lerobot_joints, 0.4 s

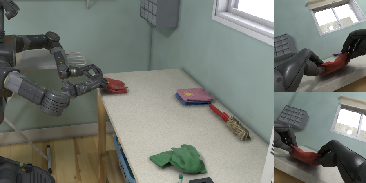R joints 80 45 -101 119 -36 -59 123, 558 -63 916, 73 43 -53, 58 1 81, 3, tips 15 37 126, 22 57 126, 4 53 127, -13 47 122, -28 49 110. L joints 89 41 -113 118 -33 -67 129, 558 53 915, 74 -42 -53, -58 0 -81, 2, tips 15 -35 126, 22 -53 126, 3 -52 126, -13 -47 122, -28 -49 109. Torso joints 214. Base. Camera 252 -1758 1638, 26 88 -40, 96 -27 3
{"right_j1.pos": 79.8, "right_j2.pos": 45.2, "right_j3.pos": -101.2, "right_j4.pos": 118.5, "right_j5.pos": -35.8, "right_j6.pos": -59.0, "right_j7.pos": 123.3, "right_grip.pos": 3, "right_thumb_x.pos": 15.3, "right_thumb_y.pos": 36.9, "right_thumb_z.pos": 126.0, "right_index_x.pos": 21.9, "right_index_y.pos": 56.7, "right_index_z.pos": 126.4, "right_middle_x.pos": 4.0, "right_middle_y.pos": 53.3, "right_middle_z.pos": 127.3, "right_ring_x.pos": -12.8, "right_ring_y.pos": 47.4, "right_ring_z.pos": 121.9, "right_little_x.pos": -27.9, "right_little_y.pos": 48.8, "right_little_z.pos": 109.6, "left_j1.pos": 89.5, "left_j2.pos": 40.6, "left_j3.pos": -113.0, "left_j4.pos": 118.5, "left_j5.pos": -33.4, "left_j6.pos": -66.8, "left_j7.pos": 129.2, "left_grip.pos": 2, "left_thumb_x.pos": 15.0, "left_thumb_y.pos": -35.2, "left_thumb_z.pos": 126.1, "left_index_x.pos": 21.7, "left_index_y.pos": -52.8, "left_index_z.pos": 126.4, "left_middle_x.pos": 3.3, "left_middle_y.pos": -52.1, "left_middle_z.pos": 126.5, "left_ring_x.pos": -12.9, "left_ring_y.pos": -46.6, "left_ring_z.pos": 121.8, "left_little_x.pos": -28.0, "left_little_y.pos": -48.9, "left_little_z.pos": 109.2, "t1.pos": 214.1, "forward.pos": 0.0, "left.pos": 0.0, "turn_left.pos": 0.0}

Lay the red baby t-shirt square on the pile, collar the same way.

{"right_j1.pos": 84.9, "right_j2.pos": 45.9, "right_j3.pos": -100.7, "right_j4.pos": 120.2, "right_j5.pos": -27.0, "right_j6.pos": -57.6, "right_j7.pos": 120.8, "right_grip.pos": 0, "right_thumb_x.pos": 17.2, "right_thumb_y.pos": 60.8, "right_thumb_z.pos": 117.0, "right_index_x.pos": 20.5, "right_index_y.pos": 44.5, "right_index_z.pos": 122.0, "right_middle_x.pos": 4.6, "right_middle_y.pos": 44.5, "right_middle_z.pos": 123.1, "right_ring_x.pos": -12.8, "right_ring_y.pos": 47.3, "right_ring_z.pos": 121.9, "right_little_x.pos": -27.8, "right_little_y.pos": 48.8, "right_little_z.pos": 109.6, "left_j1.pos": 93.7, "left_j2.pos": 41.7, "left_j3.pos": -111.2, "left_j4.pos": 120.3, "left_j5.pos": -25.3, "left_j6.pos": -64.2, "left_j7.pos": 126.4, "left_grip.pos": 0, "left_thumb_x.pos": 17.0, "left_thumb_y.pos": -60.6, "left_thumb_z.pos": 117.2, "left_index_x.pos": 19.8, "left_index_y.pos": -38.9, "left_index_z.pos": 121.2, "left_middle_x.pos": 4.1, "left_middle_y.pos": -45.9, "left_middle_z.pos": 123.3, "left_ring_x.pos": -12.9, "left_ring_y.pos": -46.5, "left_ring_z.pos": 121.8, "left_little_x.pos": -27.7, "left_little_y.pos": -49.5, "left_little_z.pos": 109.2, "t1.pos": 213.7, "forward.pos": 0.1, "left.pos": 0.0, "turn_left.pos": 0.0}
